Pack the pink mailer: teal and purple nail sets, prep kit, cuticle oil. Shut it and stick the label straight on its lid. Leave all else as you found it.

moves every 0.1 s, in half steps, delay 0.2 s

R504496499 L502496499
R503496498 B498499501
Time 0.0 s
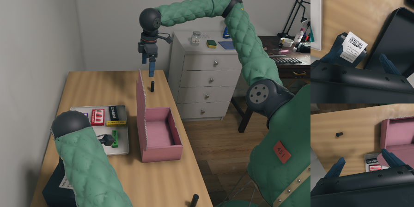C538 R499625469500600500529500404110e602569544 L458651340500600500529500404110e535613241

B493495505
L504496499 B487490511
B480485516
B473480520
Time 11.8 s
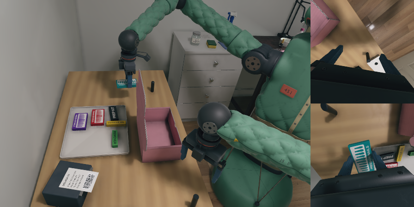C538 R480651477500600500524500403055e541571584 L545651357500600500574500433110e662613311

R607496473502504499497e504480492
R585498447502504499497e474500469
R556500428500504497497e451522454
R531498422499502498497e449504435
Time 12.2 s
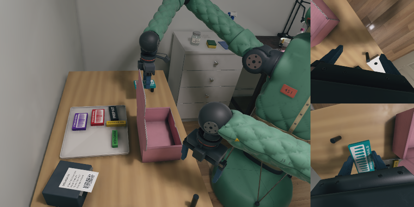C538 R502650474499600500521500402055e549566589 L546650357500600500574500433110e662613311

R522496416499502498500
R519494408500502500500
R516494401498502501500
R514496392498502501500
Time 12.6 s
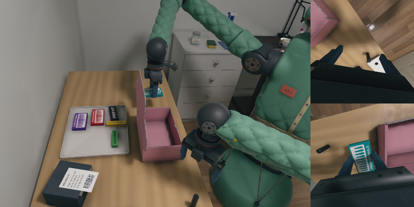C538 R508651457500600501519501402055e541564578 L545651357500600500574500433110e662613312

R515498389497504500497
R513498390497504500497
R512498409498502501497
R510496433
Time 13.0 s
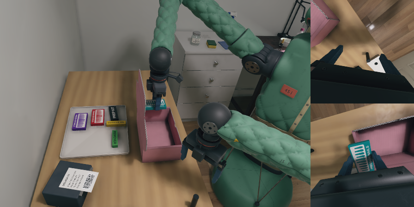C538 R511651435500600501517501401055e536551554 L545651357500600500574500433110e662613312

R507496460
R504496482
hold
hold
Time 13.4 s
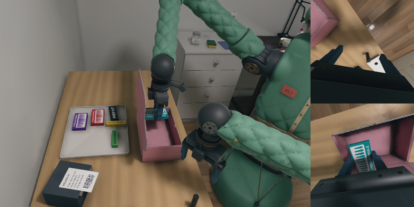C538 R513651422500600501516501401055e534546538 L545651357500600500574500433110e662612312

hold
hold
R503510500
R503528500
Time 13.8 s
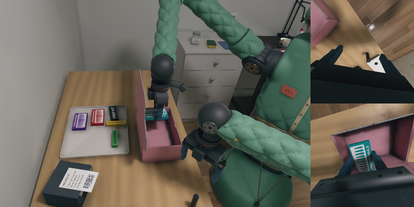C538 R512651422500600500516500401055e534546537 L545651357500600500574500433110e662612312

R500550500
R500564500
R503568500
R503564500
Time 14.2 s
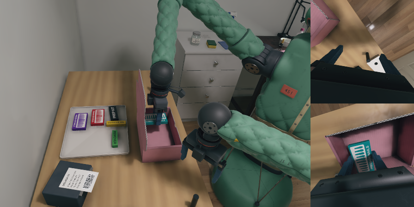C538 R512659422500600500516500401055e532548535 L545651357500600500574500433110e662613312

R503548500
R504532502
R504522502
R503516500
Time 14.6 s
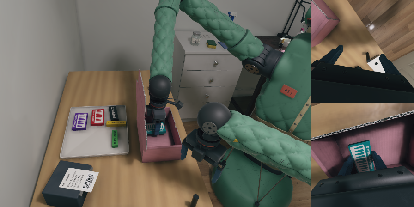C538 R512672422500600500516500401055e528552530 L545651357500600500574500433110e662612312

R503508500
hold
hold
R503498500500502500513
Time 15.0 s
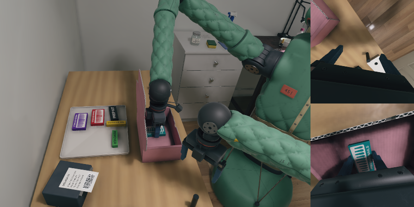C538 R512676422500600500516500401055e527553529 L545651357500600500574500433110e662612312

hold
R501496502500500500500
hold
R503494500
R503480500
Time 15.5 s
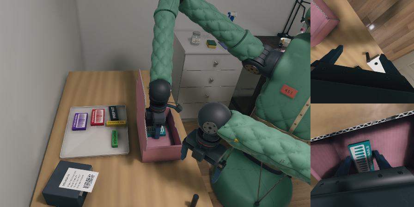C538 R512676422500600500516500401068e527553529 L545651357500600500574500433110e662612312

R503460500
R503434500
R503412500500498500500
R502400509500488500500
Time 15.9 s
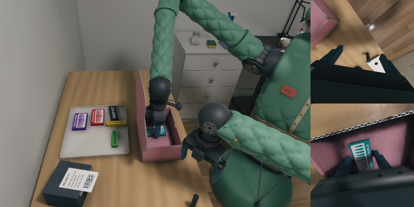C538 R512672422500600500516500401068e528552531 L545651357500600500574500433110e662612312

R500402523500478500500
R496438558500474500500
R490474590500472500500
R489496606502472499500
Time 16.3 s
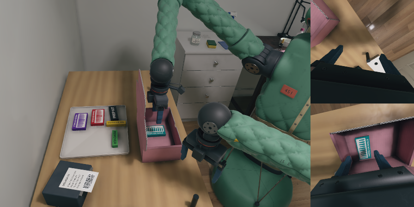C538 R512653424500600500524500403068e533548540 L545651357500600500574500433110e662612312

R488498608503474500500
R490498607501474502500
R491496604501474502500
R491498589502478499500
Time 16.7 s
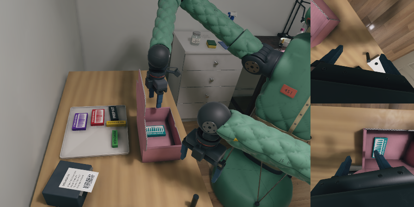C538 R509650445500600500543500410068e535559564 L545651358500600500574500433110e662613312

R491498572502482499500
R488500564503484500500
R478498561501482502500
R461498564501474502500e517530532
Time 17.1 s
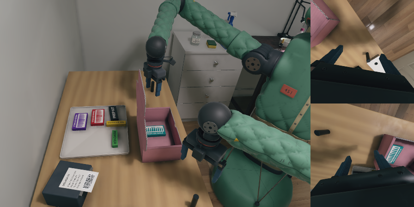C538 R507650464501600499558499418068e539579585 L545651357500600500574500433110e662613312

R441498561501470502500e518492517
R419494543501468502500e498492494
R407498519501468502500e476502471
R413502500503474500500e471468452
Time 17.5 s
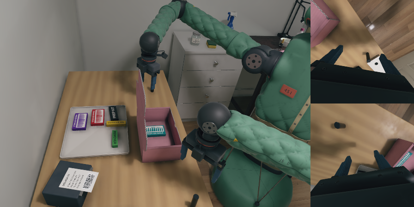C538 R498650476500600499571499430068e544587594 L545651357500600500574500433110e662613312

R426500488500480500500e478428437
R436496481498482501500e481408424
R431494471500480503500e478400404
R423494463501478502500e469412388
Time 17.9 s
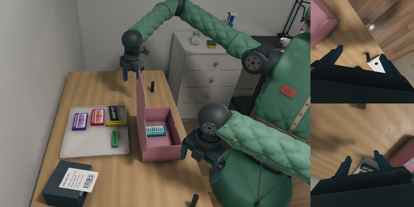C538 R479651477501600500584499445068e541580588 L545651357500600500574500433110e662613312

R420496450498476501500e462438381
R419500441498474501500e454468382
R426500431498472501500e451492384
R431498424498472501500
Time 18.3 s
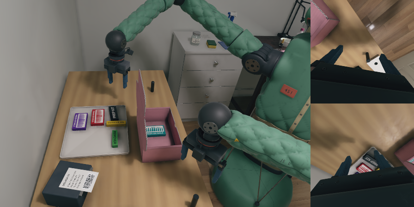C538 R463650469501600500592499460068e536562568 L545651357500600500574500433110e662613312

R432494419500474503500
R433496417500474503500
R435498416498474501500
R433500417498472501500
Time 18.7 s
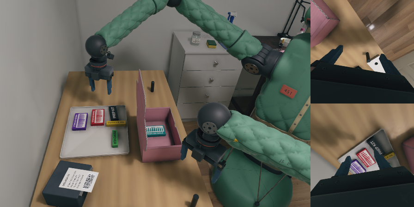C538 R447651454501600500598499480068e528560546 L545651357500600500574500433110e662613312

R442518429498472501500
R455544443498470501500
R472554466500474503500e474546425
R489544486500484503500
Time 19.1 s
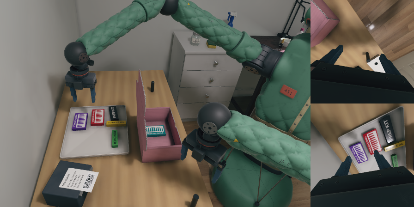C538 R433653436501600500600499500068e520565524 L545651357500600500574500433110e662613312

R502522499498492501500
R504508502
hold
R503496500
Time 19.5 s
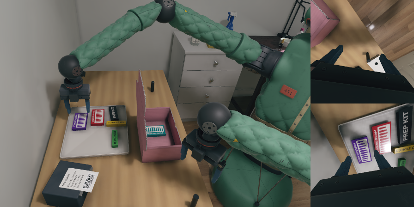C538 R428663432500600500599500514068e518570517 L545651357500600500574500433110e662612312

R503496500500500500497
R503506500500500500497
R503524500
R503536500501500502500
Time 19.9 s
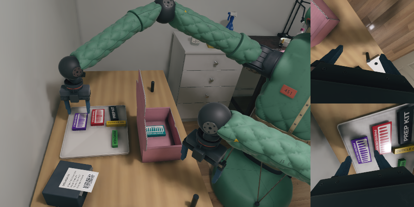C538 R428663432500600500599500514068e517571517 L545651357500600500574500433110e662612311

R502540499
R503536498
R503528500
R504518502
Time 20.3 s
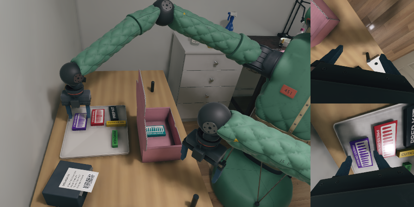C538 R428671431500600500599500514065e516574516 L545651357500600500574500433110e662612312

hold
hold
hold
hold
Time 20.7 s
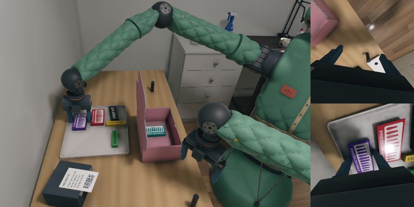C538 R428676431500600500599500514065e515576515 L545651357500600500574500433110e662612311

R503496500500500500497
R503496500500500500497
R503494500500500500497
R503494500500500500497
R503494500500500500497
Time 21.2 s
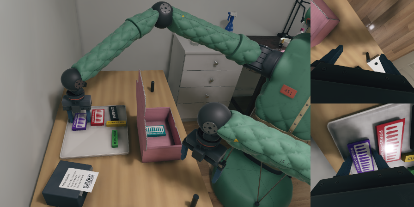C538 R428676431500600500599500514062e515576515 L545651357500600500574500433110e662612311

R503496500500500500497
R503496500500500500497
R503496500500500500497
hold
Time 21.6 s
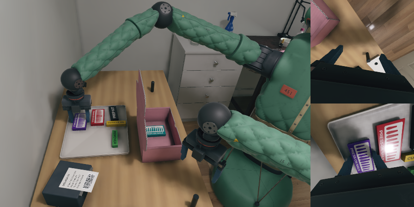C538 R428676431500600500599500514056e515576515 L545651357500600500574500433110e662612311

R504496502500500500497
R504490502500500500497
R503474500500500500497
R503452500500502500497
R503426500501510502497
R506406505501518502497
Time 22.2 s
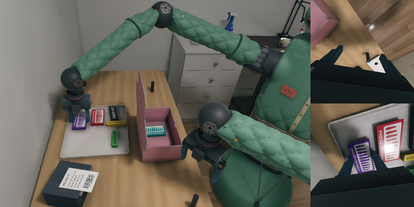C538 R428674431501600500599499515055e516575515 L545651357500600500574500433110e662612312

R520400520500526500497e516462505
R537414540500530500497
R555446564500530500497
R569476583500528500497
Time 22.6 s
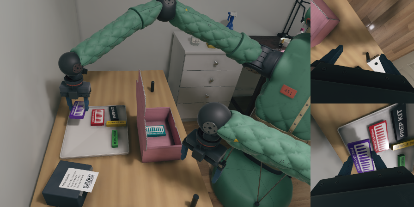C538 R430657433500600500600500502055e519567519 L545651357500600500574500433110e662612311

R574494589500526500497
R576496585500526500497e526494588
R577498583502526499497e529496583
R579496583502526499497e532504586
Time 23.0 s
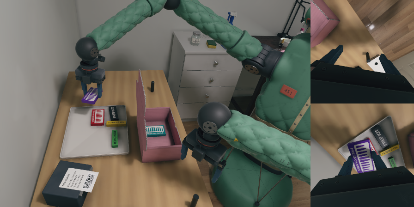C538 R443650449499600500598501481055e526561541 L545651357500600500574500433110e662613312

R579498576502524499497e527524590
R580498567502524499497
R580498557502524499497e523532575
R581496545502522499497e518554574
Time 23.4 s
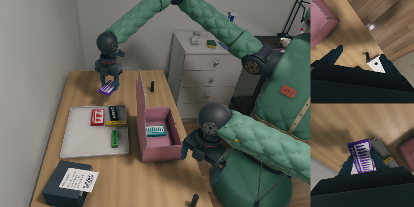C538 R459650465499600500593501463055e534561564 L545651357500600500574500433110e662613311

R584496535502520499497e516556565
R592498529500522500497e528510544
R601496522500524500497e536474531
R610494503502528499497e528464514
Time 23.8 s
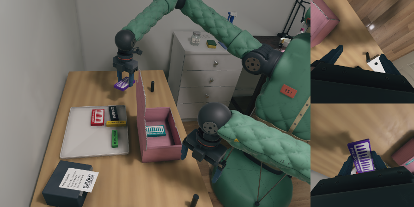C538 R476650476500600500585500448055e541572583 L545651357500600500574500433110e662613311

R608496482502530499497e512468493
R592500449502534499497e490466463
R567498420499534498500e470460430
R542500406499528498500e459454405
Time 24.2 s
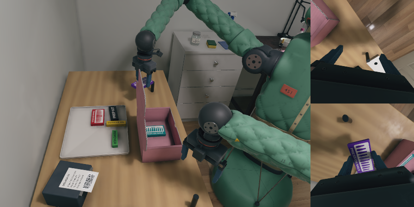C538 R498650476499600500573501432055e549564588 L546651357500600500574500433110e662613311

R526498401499524498500
R518496394499524498500
R516496388498526501497
R517498385498526501497
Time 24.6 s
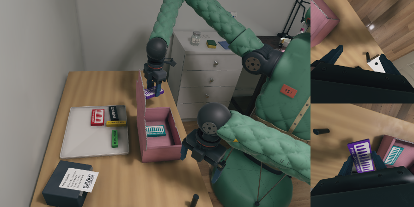C538 R508651458500600501557501418055e544554573 L545651357500600500574500433110e662613312

R517498382497526500500
R517498382497524500500
R517498382498524501500e465500376
R515498386498524501500e453534397
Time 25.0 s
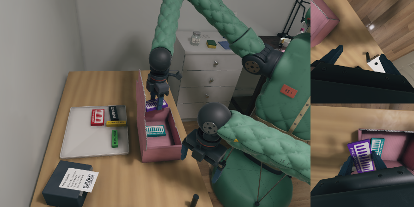C538 R511651435500600501540501408055e539542547 L545651357500600500574500433110e662613312

R514500395497524500500e447556412
R511498414497520500500e457546425
R509498438498514501500e467536440
R508496464e479526458
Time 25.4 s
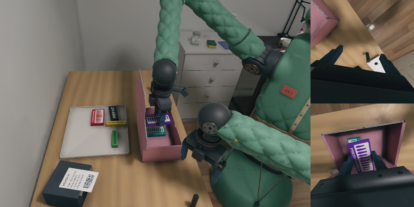C538 R514651411500600501522501403055e532545526 L545651357500600500574500433110e662613312

R505496486500502500500
hold
hold
R503498500
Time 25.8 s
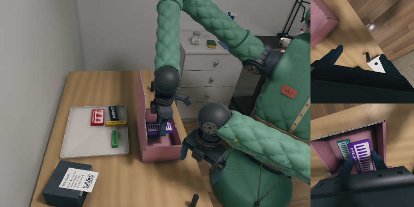C538 R515651402500600501516501401055e529549520 L545651357500600500574500433110e662613312

hold
R503498500
R503498500
R503498500
hold
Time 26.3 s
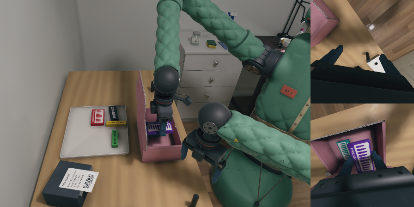C538 R515651402500600501516501401055e529549520 L545651357500600500574500433110e662613312

hold
R503512500
R503528500
R501550502
R503562500497500500497
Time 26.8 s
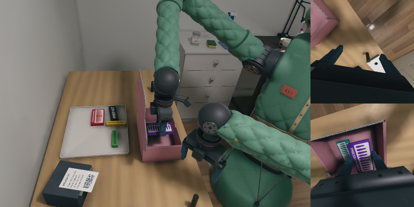C538 R515654402500600501516501401055e529549519 L545651357500600500574500433110e662613312

R503568500497500500497
R503562500500500500497
R503548500500500500497
R503532500
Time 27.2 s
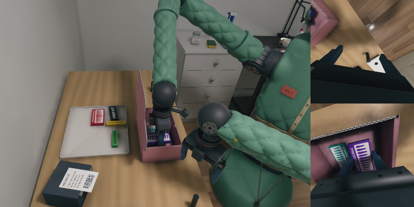C538 R515667402500600500516500401055e526553516 L545651357500600500574500433110e662613312

R503522500
R503516500
R503508500
hold
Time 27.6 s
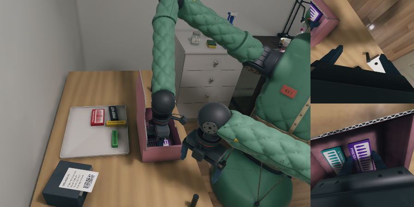C538 R515675402500600500516500401055e524556513 L545651357500600500574500433110e662612312

hold
R503498500501500502513
hold
hold
hold
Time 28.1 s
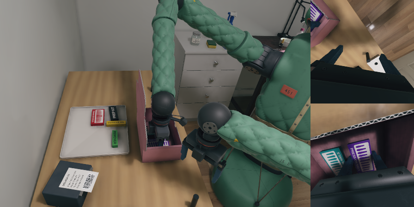C538 R515676402500600500516500401055e524557512 L545651357500600500574500433110e662612312

R503486500
R503468500
R503444500
R503418500
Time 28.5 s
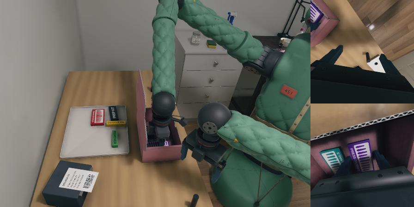C538 R515676402500600500516500401068e524556512 L545651357500600500574500433110e662613312

R501404504500492500500
R501402512500478500500
R499424538500468500500
R493460575500466500500
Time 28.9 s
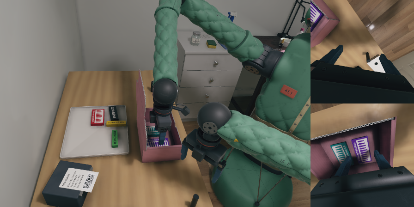C538 R515660403500600500518500402068e527551518 L545651357500600500574500433110e662612312

R488486601500464500500e491548599
R488496608500464500500e493558605
R488500608502464499500e498560604
R490498610503464500500e503566605
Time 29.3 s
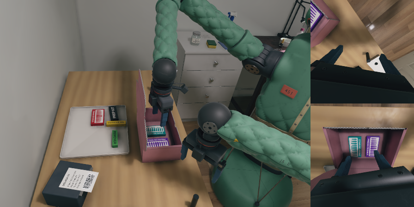C538 R513650417500600499542499409068e528555537 L545651357500600500574500433110e662613312

R489498613501464502500
R488498611501464502500
R484498609502462499500
R479498603502462499500
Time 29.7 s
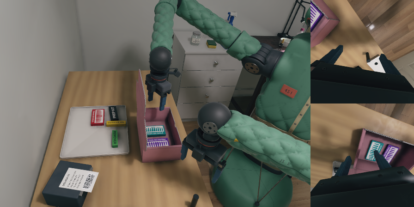C538 R511650440500600499565500424068e530570564 L545651357500600500574500433110e662613312

R467498590503462500500
R453498570503462500500
R437498549503462500500
R422498529501462502500e495504494
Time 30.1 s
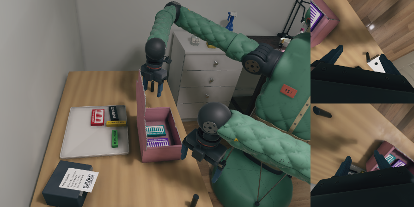C538 R505651462500600499584499445068e534594585 L545651357500600500574500433110e662613312

R408496511501464502500
R398496497501464502500
R396494481501462502500
R403496467500462503500
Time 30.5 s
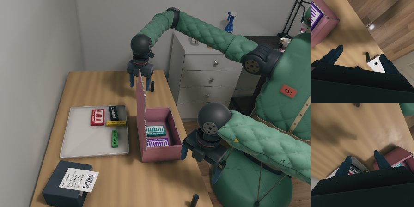C538 R489651468501600500596499470068e534599587 L545651357500600500574500433110e662613311

R419498448500462503500
R442500426500464503500
R463514423500464503500
R481538437498464501500
